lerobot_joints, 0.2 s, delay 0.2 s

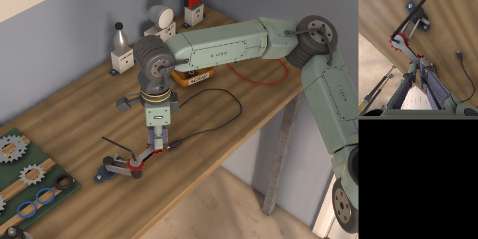R joints 59 112 -78 102 -66 97 18, 692 -24 98, 0 0 -100, 50 -87 0, 7. Torso joints 547. Camera 361 633 940, 27 -63 -72, -92 -39 0
{"j1.pos": 58.5, "j2.pos": 112.1, "j3.pos": -77.7, "j4.pos": 102.2, "j5.pos": -65.8, "j6.pos": 96.6, "j7.pos": 17.7, "grip.pos": 6, "t1.pos": 547.5}

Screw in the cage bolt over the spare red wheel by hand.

{"j1.pos": 57.8, "j2.pos": 112.6, "j3.pos": -78.1, "j4.pos": 102.1, "j5.pos": -65.3, "j6.pos": 96.3, "j7.pos": 72.1, "grip.pos": 0, "t1.pos": 546.9}
